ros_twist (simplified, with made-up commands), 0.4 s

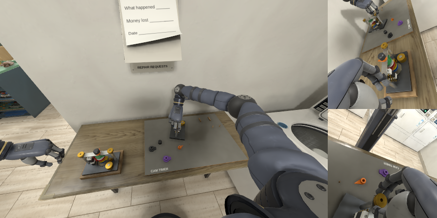R 521 -267 985, 0 -1 -100, -82 58 -1, 22, tips 16 29 124, 24 65 126, 6 66 125, -10 40 63, -21 40 57. L 483 329 1044, 1 -7 -100, -20 98 -7, 18, tips 15 -30 124, 24 -63 126, 6 -63 125, -10 -40 66, -21 -39 60. Base. Camera 130 -29 1509, 71 -27 -65, -35 -94 0

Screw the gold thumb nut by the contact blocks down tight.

right_twist: {linear: {x: 0.000, y: 0.001, z: 0.001}, angular: {x: 0.00, y: -0.02, z: -1.83}}
right_gripper: {position: 0.007}
right_thumb: {thumb_x: 0.000, thumb_y: 0.000, thumb_z: 0.000}
right_index: {index_x: 0.000, index_y: 0.000, index_z: 0.000}
right_middle: {middle_x: 0.000, middle_y: 0.000, middle_z: 0.000}
right_ring: {ring_x: 0.000, ring_y: 0.000, ring_z: -0.007}
right_little: {little_x: -0.002, little_y: 0.000, little_z: -0.006}
left_twist: {linear: {x: 0.000, y: 0.000, z: 0.000}, angular: {x: 0.00, y: 0.00, z: 0.00}}
left_gripper: {position: 0.018}
left_thumb: {thumb_x: 0.000, thumb_y: 0.000, thumb_z: 0.000}
left_index: {index_x: 0.000, index_y: 0.000, index_z: 0.000}
left_middle: {middle_x: 0.000, middle_y: 0.000, middle_z: 0.000}
left_ring: {ring_x: 0.000, ring_y: 0.000, ring_z: 0.000}
left_little: {little_x: 0.000, little_y: 0.000, little_z: 0.000}
cmd_vel: {linear: {x: 0.000, y: 0.000}, angular: {z: 0.000}}
